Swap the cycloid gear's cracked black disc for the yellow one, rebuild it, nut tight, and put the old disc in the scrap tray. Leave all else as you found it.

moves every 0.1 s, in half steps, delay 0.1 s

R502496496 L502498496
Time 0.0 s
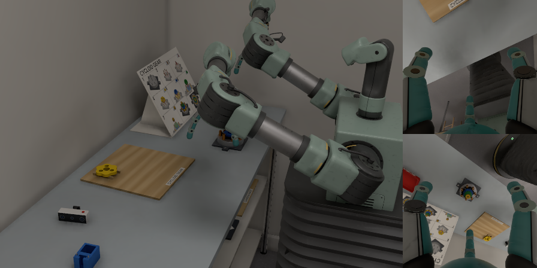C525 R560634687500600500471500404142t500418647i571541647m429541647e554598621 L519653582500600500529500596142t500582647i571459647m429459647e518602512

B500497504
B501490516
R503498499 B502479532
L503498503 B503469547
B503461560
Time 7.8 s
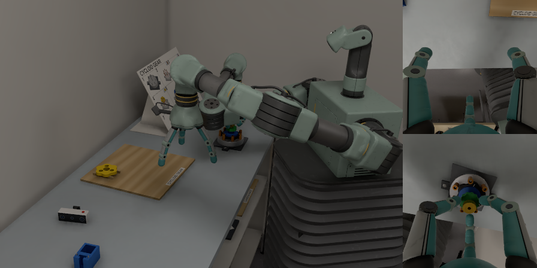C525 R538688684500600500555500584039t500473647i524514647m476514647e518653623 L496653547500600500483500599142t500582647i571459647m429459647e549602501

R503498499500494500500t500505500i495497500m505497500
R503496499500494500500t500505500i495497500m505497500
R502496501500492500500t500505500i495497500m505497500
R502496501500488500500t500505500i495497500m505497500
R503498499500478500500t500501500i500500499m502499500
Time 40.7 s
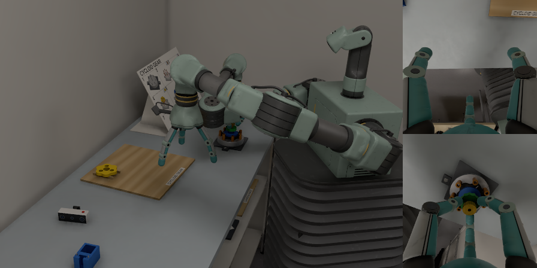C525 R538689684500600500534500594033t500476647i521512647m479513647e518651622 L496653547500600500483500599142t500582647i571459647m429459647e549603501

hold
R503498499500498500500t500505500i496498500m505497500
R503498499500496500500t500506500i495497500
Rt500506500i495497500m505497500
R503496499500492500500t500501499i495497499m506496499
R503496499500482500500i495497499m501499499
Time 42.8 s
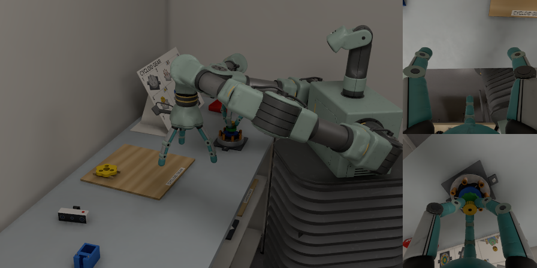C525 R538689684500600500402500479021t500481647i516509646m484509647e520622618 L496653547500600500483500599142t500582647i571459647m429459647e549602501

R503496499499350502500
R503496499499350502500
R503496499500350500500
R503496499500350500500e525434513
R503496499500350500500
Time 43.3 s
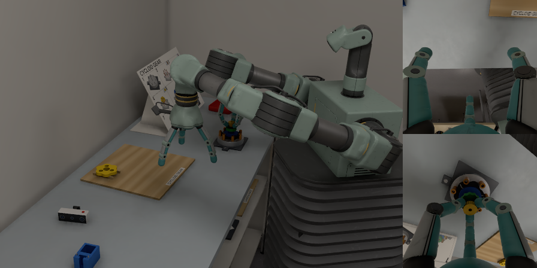C525 R538689684500600499472499404021t500482647i516509646m484509647e523608620 L496653547500600500483500599142t500582647i571459647m429459647e549602501

R503496499500350500500
R503496499500350500500
R503496499499350502500e532432527
R503496499499358502500
R503496499499372502500
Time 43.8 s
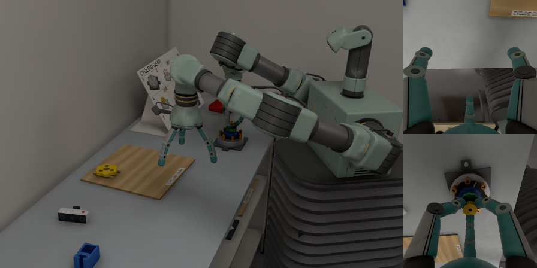C525 R538689684500600500564499423021t500482647i516509646m485510647e529596624 L496653547500600500483500599142t500582647i571459647m429459647e549602501

R503494499502410501500
R503492499502448501500
hold
R503494499500492500500
hold
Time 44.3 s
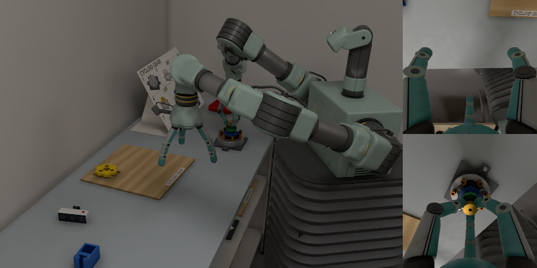C525 R538688684500600500595500469021t500482647i517509646m485510647e533588628 L496653547500600500483500599142t500582647i571459647m429459647e549602501

hold
hold
R504482502
R504470506500504500500
R509464526500518500500
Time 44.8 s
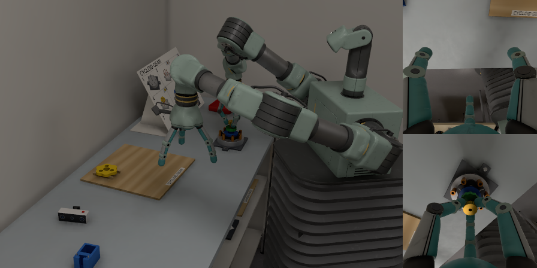C525 R538687684500600500596500471021t500482647i517509646m485510647e534587628 L496653547500600500483500599142t500582647i571459647m429459647e549602501

R516472548500536500500
R524482580500566500500
R529492604500592500500i487495494m511493494
R534500622500612500500
R535510629502620501500
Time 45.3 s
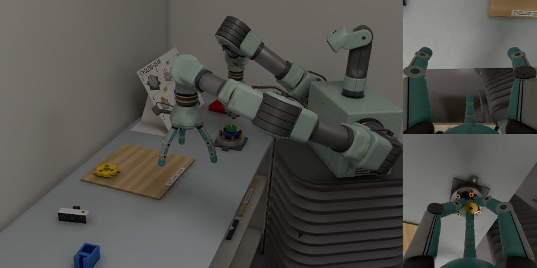C525 R541683696500600499581500441020t500483646i518509647m485508646e532588635 L496653547500600500483500599142t500582647i571459647m429459647e549602501

R535534620502612501500i486494494m511497496e462582612
R532558606502596501500e464592607
R524582576502568501500e469594587
R517594547t500507497i487492494m512497495
R510590522500518500500
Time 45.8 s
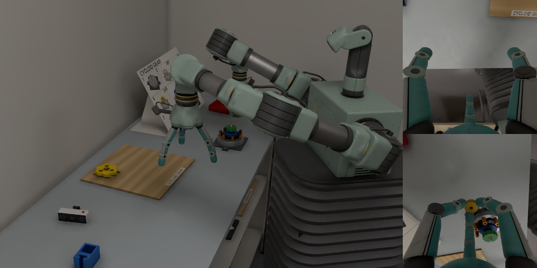C525 R546691716500600500532500405020t500484646i518510647m485508647e526602656 L496653547500600500483500599142t500582647i571459647m429459647e549602501

R507576509
R505558502i486493493m512498495
R503542499
R503526497502500501500
hold
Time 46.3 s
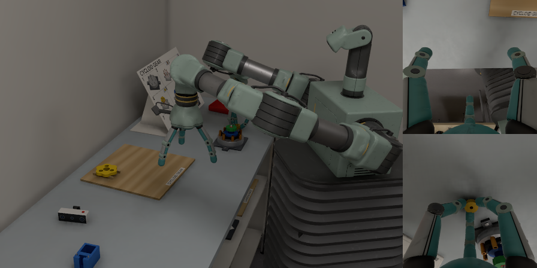C525 R547706719500600499524499403020t500484646i518510647m485509647e522614663 L496653547500600500483500599142t500582647i571459647m429459647e549602501

hold
hold
hold
R502498501
hold
Rt501506497i485493493m511498495
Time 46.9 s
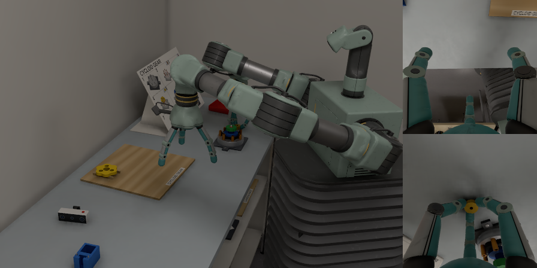C525 R547706719500600500524500403020t500484646i518510646m486509646e522615663 L496653547500600500483500599142t500582647i571459647m429459647e549602501

hold
R503498499
hold
Rt501505498
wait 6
Rt500503499i491496497m506499498
Rt500501500i499500500m501500500
Rt500499500i501501500m499501500
Rt500497500i502501500m498501500
Rt500496500i503501500m497502500
Rt500496500i503502500m497502500
Rt500496500m497502500
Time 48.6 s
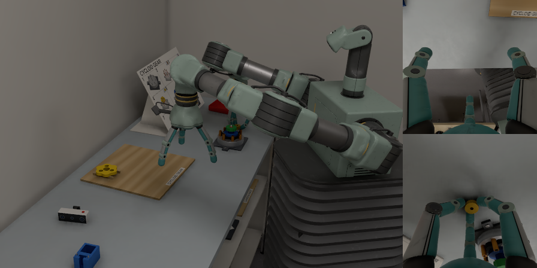C525 R547706719500600500524500403026t500481646i521512647m483510646e522615663 L496653547500600500483500599142t500582647i571459647m429459647e549602501

Rt500497500i500500499
Rm498501500
Rt500498500i499499500
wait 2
R503484499t500492500i506504500m493504500
R503468497t500489500i510506500m490505500
R502438495m491505500
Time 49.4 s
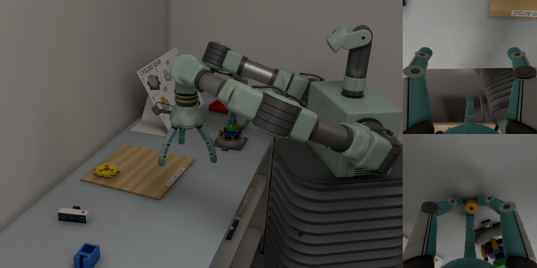C525 R547706719500600500524500403036t500474646i522513647m478513646e522614663 L496653547500600500483500599142t500582647i571459647m429459647e549602501

R502412490t500495500i505503500
R497392472500504500500
R489386450500508500500
R482406416500518500500
R475432387500528500500
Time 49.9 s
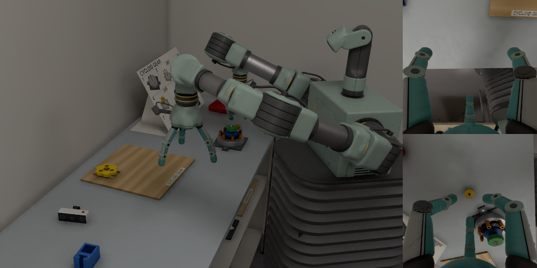C525 R547693717500600500524500403055t500464646i531518647m469518647e525604656 L496653547500600500483500599142t500582647i571459647m429459647e549602501

R471462367500534500500
R468482364498538499500
R471498376498534499500
R478512396498530499500
R487532429498522499500
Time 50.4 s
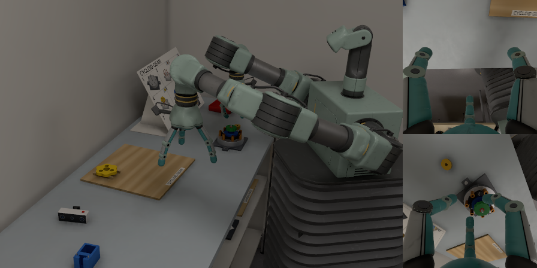C525 R541683694500600501503501400055t500464646i531518647m469518647e524603629 L496653547500600500483500599142t500582647i571459647m429459647e549602501

R494550458e489550460
R498554480
R501548492
R502530496
hold
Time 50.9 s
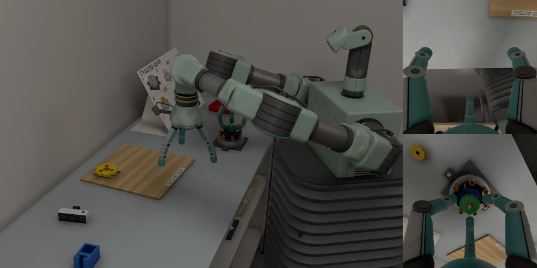C525 R539691684500600500493500400055t500464646i531518647m469518647e523611620 L496653547500600500483500599142t500582647i571459647m429459647e549602501

hold
hold
hold
R502494501t500505500i495497500m504497500
R501492503
Rt500505500m504497500
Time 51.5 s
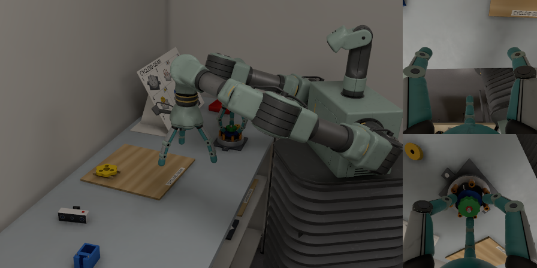C525 R539693684500600500493500400055t500464646i531518647m469518647e522613620 L496653547500600500483500599142t500582647i571459647m429459647e549602501

Rt500505500i495497500m504498500
Rt500505500i495497500m504498500
Rt500505500i495497500m504498500
Rt500502500i499500500m501499500
Rt500503499i494497498m505497498
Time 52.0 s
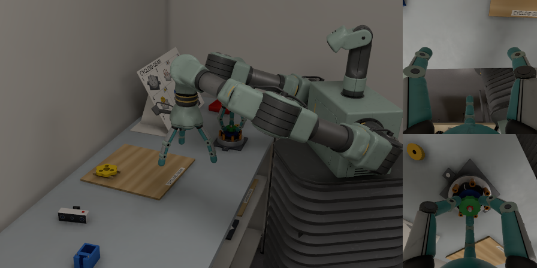C525 R539692684500600500493500400039t500473647i524514647m475514647e522612620 L496653547500600500483500599142t500582647i571459647m429459647e549602501

R503494499t500508497i489493495m511494496
R503482499t500511496i485491493m515492494
R502466501m514492494
R498450504502502501500t500510496
R492444509500506500500
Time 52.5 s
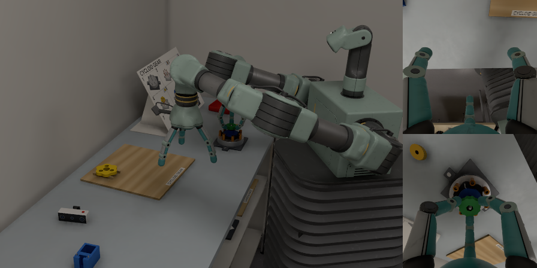C525 R538690684500600500493500400037t500474646i523513646m476513646e523611620 L496653547500600500483500599142t500582647i571459647m429459647e549602501

R475452528500518500500
R457468549500532500500
R438484573500546500500
R421494590500554500500
R413506600499560502500
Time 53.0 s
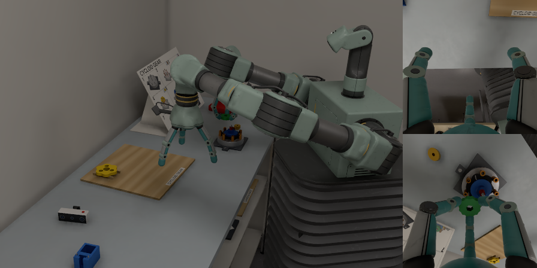C525 R532683692500600500477500403037t500474646i523513646m476513646e523609623 L496653547500600500483500599142t500582647i571459647m429459647e549602501

R412518601501560503500
R421544590501552503500
R435568574502542501500e477592568
R456586551502528501500e482594547
R475592528
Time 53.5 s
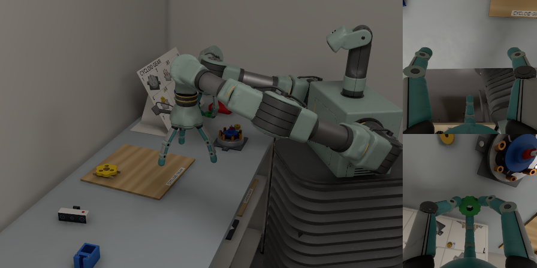C525 R516690709501600500445500416037t500474646i523513646m476513646e517622639 L496653547500600500483500599142t500582647i571459647m429459647e549602501

R490584513
R498570504
R502552501
R503538499499500502500
R503524499
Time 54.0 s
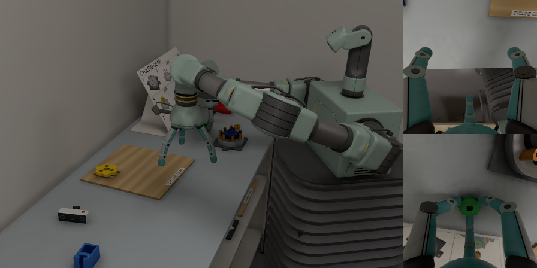C525 R514704712500600500442500419037t500474646i523513646m476513646e515635643 L496653547500600500483500599142t500582647i571459647m429459647e549602501

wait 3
Rt500508497i490494496m510495496
Rt500503499i497498499m503498499
Rt500499500i501500500m499500500
Rt500498500i502501500m498501500
Rt500497500i503502500m497502500
Rt500496500i504502500m497502500
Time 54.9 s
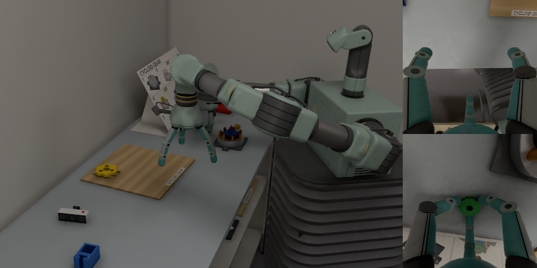C525 R514707712500600500442500419040t500472646i524513646m475514646e515638643 L496653547500600500483500599142t500582647i571459647m429459647e549602501

Rt500496500i504502500m497502500
Rt500496500m497502500
Ri503502500
Ri503502501m497502501
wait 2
R502482496t500503501i498499501m503499501
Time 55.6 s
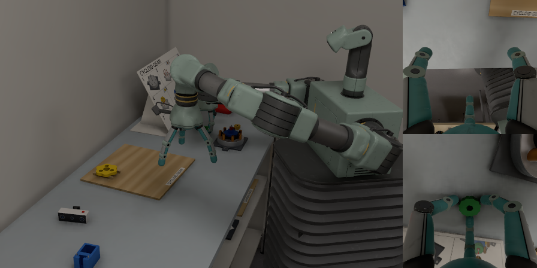C525 R514707712500600500442500419049t500467646i528516646m472516646e515638643 L496653547500600500483500599142t500582647i571459647m429459647e549602501

R502462496i497498501
R503430497t500504500i496498500m504498500
R507404494t500501500i498499500m502499500
R520388480500510500500t500506499i493496498m507496498
R535386465500524500500t500503500i498499500m502499500
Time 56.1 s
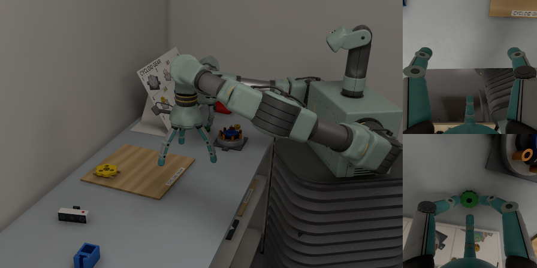C525 R514698712500600500442500419041t500471647i524514647m475515647e516632643 L496653547500600500483500599142t500582647i571459647m429459647e549602501

R554402441500554500500t500504499i495497499m504497499
R571426422500582500500t500500501i502501501m499500501
R584456408500604500500t500499500
R589476401500618500500e506524411
R588492403498622499500m499501500
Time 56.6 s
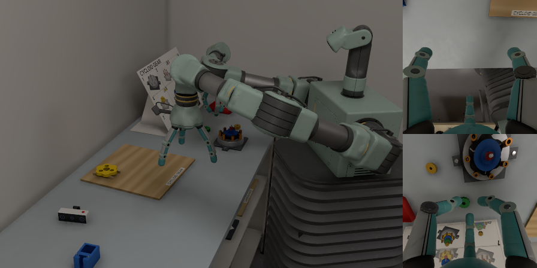C525 R525682700499600501413500450036t500474647i522513647m478513647e518622632 L496653547500600500483500599142t500582647i571459647m429459647e549602501

R583502410498620499500
R567520427498600499500
R549540447498576499500
R529556469498546499500
R515562485
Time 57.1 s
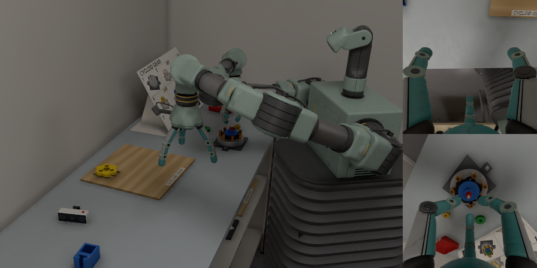C525 R537685685499600500401499515037t500473646i523513647m477513647e518630619 L496653547500600500483500599142t500582647i571459647m429459647e549602501

R507556494
R505546498
R503528499
hold
R503504499
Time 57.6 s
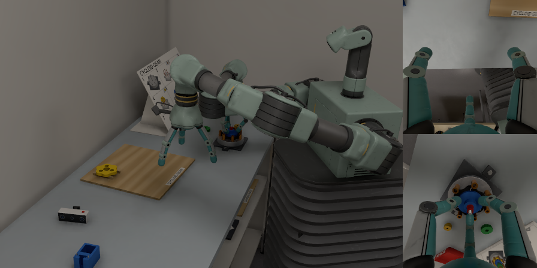C525 R539695684500600500402500521037t500473646i523513647m477513647e518642618 L496653547500600500483500599142t500582647i571459647m429459647e549602501

hold
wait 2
Rt500503500i496498500m503498500
Rt500504500i495497500m504498500
Rt500504500m504498500
Rt500504500i495497500m504498500
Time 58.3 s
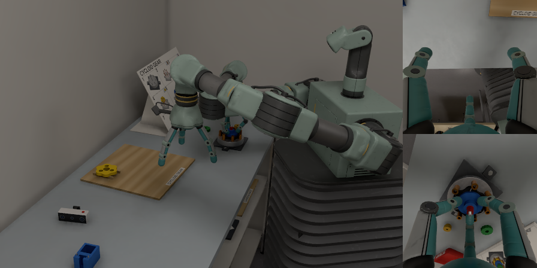C525 R539695684500600500402500521032t500475646i520512647m479512647e518642618 L496653547500600500483500599142t500582647i571459647m429459647e549602501

Rt500504500i495497500m504497500
Rt500504500i495497500m504497500
Rt500504501i497499500m502499500
Rt500500501i498499499
Rt500504498i493496496m507497497
